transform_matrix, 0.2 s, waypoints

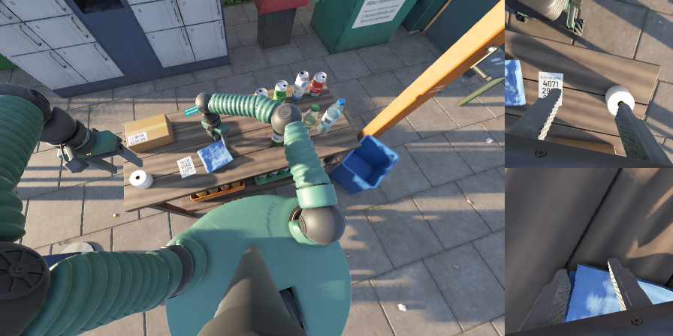R 558 17 840, -4 -4 -100, -73 -68 6, 47. L 384 309 1111, 0 0 -100, 0 100 0, 67. Base. Camera 88 -14 1598, 35 -10 -93, -28 -96 0
right matrix: 0.682 -0.730 -0.043 0.558 -0.731 -0.681 -0.039 0.017 -0.001 0.058 -0.998 0.840; gripper: 0.047
left matrix: -1.000 -0.002 -0.002 0.384 -0.002 1.000 0.004 0.309 0.002 0.004 -1.000 1.111; gripper: 0.067
base: 0.000 0.000 0.000

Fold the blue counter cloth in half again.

right matrix: 0.682 -0.730 -0.042 0.562 -0.731 -0.681 -0.041 0.018 0.001 0.058 -0.998 0.863; gripper: 0.060
left matrix: -1.000 -0.002 -0.001 0.383 -0.002 1.000 0.005 0.309 0.001 0.005 -1.000 1.112
